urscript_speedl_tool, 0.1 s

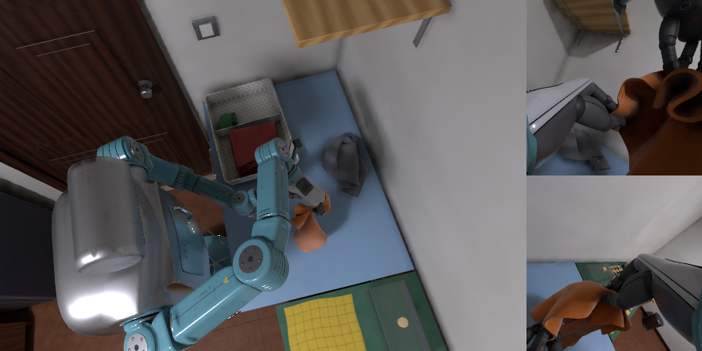R 85 890 258, 16 98 -13, 70 -21 -69, 1, tips 13 35 124, 22 49 125, 5 54 126. L 74 988 334, 95 20 -26, -32 47 -82, 0, tips 16 -36 126, 22 -50 126, 6 -51 126. Base. Camera 2044, -7 93 37, 100 7 0

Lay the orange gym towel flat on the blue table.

speedl(in_tool([-0.025, 0.031, 0.037, -0.08, 0.13, -0.51]), a=5) # right
rq_move(255) # right
set_thumb([0.000, 0.000, 0.000]) # right
set_index([0.000, 0.000, 0.000]) # right
set_middle([0.000, 0.000, 0.000]) # right
speedl(in_tool([0.039, -0.030, -0.030, -0.33, -0.12, 0.50]), a=5) # left
rq_move(255) # left
set_thumb([0.000, 0.000, 0.000]) # left
set_index([0.000, 0.000, 0.000]) # left
set_middle([0.000, 0.000, 0.000]) # left
set_base([0.000, 0.000, 0.00])
